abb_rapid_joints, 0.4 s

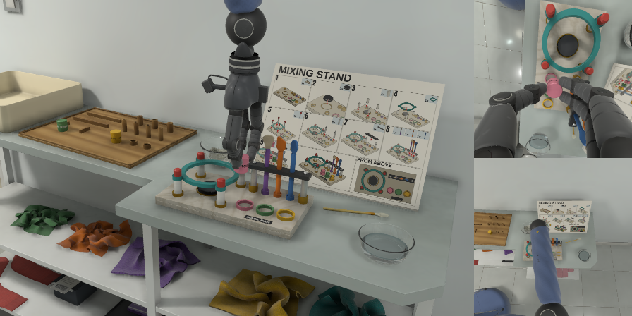R joints 112 58 -122 101 -74 8 103, 738 -481 140, 1 1 -100, 88 47 1, 20, tips 0 -22 176, 15 19 177, -15 22 178. Torso joints 743. Base. Camera 133 -1138 518, 62 68 -40, 75 -66 3
MoveAbsJ [111.7,58.2,-122.3,100.9,-73.9,8.4,102.9], vmax, fine, tool0;
g_MoveTo 20.1;
Set_thumb [0.0,-22.0,175.9];
Set_index [15.2,19.3,177.4];
Set_middle [-15.2,22.0,177.5];
Set_torso [742.9];
Set_base [0.0,0.0,0.0];

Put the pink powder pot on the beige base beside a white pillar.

MoveAbsJ [108.2,58.7,-123.0,99.3,-70.9,5.9,104.1], vmax, fine, tool0;
g_MoveTo 5.2;
Set_thumb [0.0,-12.2,172.2];
Set_index [15.2,11.8,174.7];
Set_middle [-15.2,13.3,174.6];
